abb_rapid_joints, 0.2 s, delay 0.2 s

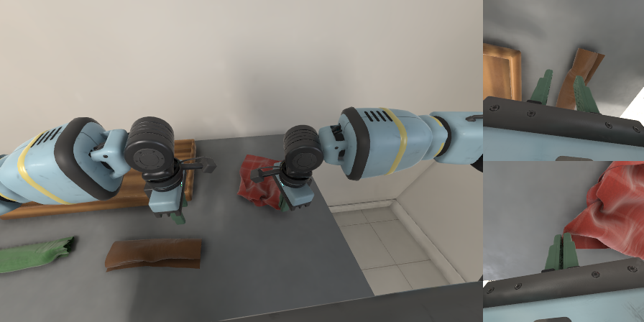R joints 116 40 -106 117 88 -77 -23, 422 -158 70, 0 0 -100, 99 17 1, 3. L joints 102 33 -81 116 85 -97 -8, 412 108 112, 0 0 -100, -100 1 0, 36. Torso joints 452. Base. Head -7 45. Camera 167 -10 510, 71 -9 -70, -12 -99 0
T_ROB_R: MoveAbsJ [116.5,40.0,-105.6,116.8,88.0,-76.9,-23.1], vmax, fine, tool0;
T_ROB_R: g_MoveTo 2.7;
T_ROB_L: MoveAbsJ [101.7,32.5,-80.8,115.8,84.8,-97.2,-8.4], vmax, fine, tool0;
T_ROB_L: g_MoveTo 36.0;
Set_torso [451.9];
Set_base [0.0,0.0,0.0];
Set_head [-6.9,44.6];

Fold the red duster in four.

T_ROB_R: MoveAbsJ [117.0,46.7,-105.8,125.1,88.7,-78.9,-21.8], vmax, fine, tool0;
T_ROB_R: g_MoveTo 3.5;
Set_base [0.0,0.1,0.0];
Set_head [-6.8,44.7];
